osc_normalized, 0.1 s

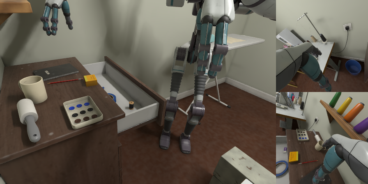R 460 -689 412, 0 0 -100, 100 0 0, 119, tips 21 -14 152, 30 130 154, 6 130 154. L 735 -94 424, 0 0 -100, -100 0 0, 119, tips 21 13 152, 30 -130 154, 6 -130 154. Camera 1162 -179 557, -84 -16 -52, -21 98 4

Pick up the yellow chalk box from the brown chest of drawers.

[0.000, 0.000, 0.000, 0.000, 0.000, 0.000, -0.68, 0.000, 0.000, 0.000, -0.020, 0.000, 0.000, 0.006, -0.190, -0.100, 0.000, 0.000, 0.000, 0.000, 0.000, 0.000, -1.00, 0.000, 0.000, 0.000, 0.000, 0.000, 0.000, 0.000, 0.000, 0.000]
